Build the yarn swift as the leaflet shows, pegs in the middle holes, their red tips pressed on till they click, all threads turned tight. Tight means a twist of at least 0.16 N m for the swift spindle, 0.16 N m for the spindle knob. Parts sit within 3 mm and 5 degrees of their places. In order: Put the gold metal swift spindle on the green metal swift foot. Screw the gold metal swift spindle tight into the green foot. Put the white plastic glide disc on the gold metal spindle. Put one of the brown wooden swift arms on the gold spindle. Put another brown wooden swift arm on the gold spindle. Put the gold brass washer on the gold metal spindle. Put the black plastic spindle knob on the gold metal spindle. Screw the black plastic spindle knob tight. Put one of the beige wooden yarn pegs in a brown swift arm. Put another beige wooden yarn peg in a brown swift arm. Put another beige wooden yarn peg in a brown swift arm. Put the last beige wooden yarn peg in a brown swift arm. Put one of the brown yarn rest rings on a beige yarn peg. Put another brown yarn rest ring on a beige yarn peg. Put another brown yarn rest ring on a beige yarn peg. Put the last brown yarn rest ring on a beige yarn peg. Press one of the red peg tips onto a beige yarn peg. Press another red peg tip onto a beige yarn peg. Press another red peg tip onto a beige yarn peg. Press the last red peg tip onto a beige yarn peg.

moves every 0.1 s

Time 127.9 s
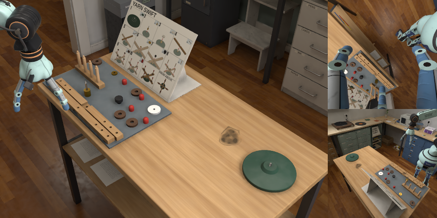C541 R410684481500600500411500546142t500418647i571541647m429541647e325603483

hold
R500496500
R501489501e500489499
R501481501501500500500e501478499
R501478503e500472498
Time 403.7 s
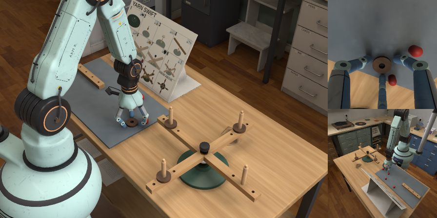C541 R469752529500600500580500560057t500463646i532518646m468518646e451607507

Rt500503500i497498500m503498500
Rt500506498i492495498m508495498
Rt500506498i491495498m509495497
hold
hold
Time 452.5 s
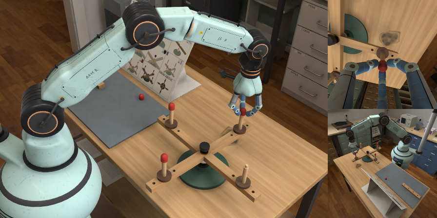C541 R566714500499600498589502545023t500481645i517511646m483510646e486625483

Ri504502501m495503501
R501500499500500500500
Rt500499501
hold
hold
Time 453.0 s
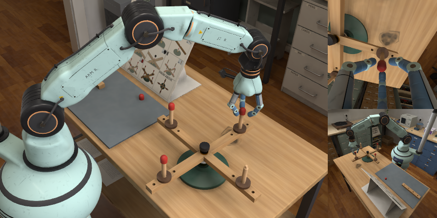C541 R566713500499600499589501545034t500475646i522513647m478512646e486625482

hold
hold
hold
R499493500
R499486501
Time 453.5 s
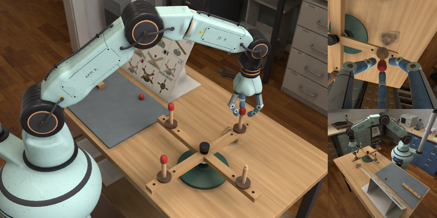C541 R566712500499600499589501545034t500475646i522513647m478512647e486624482

R496479503
R490476507
R477482517
R464492527
R456503533500500500500
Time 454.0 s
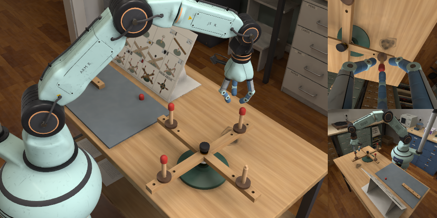C541 R557703507500600499589501545034t500475646i522513647m478512647e477616485

R451511536
R451515536
R451516536
R450516536
R451516536
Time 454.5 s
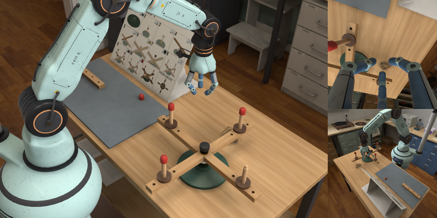C541 R532710525500600499589501545034t500475646i522513647m478512647e462607492

R451517536
R451517536
R451517536
R451517536
R451517536501500500500
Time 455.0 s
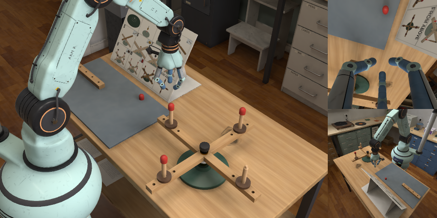C541 R505720545500600499589501545034t500475646i521513647m478512647e452605501

R452518535
R454521533
R459525531
R469527524
R479526515
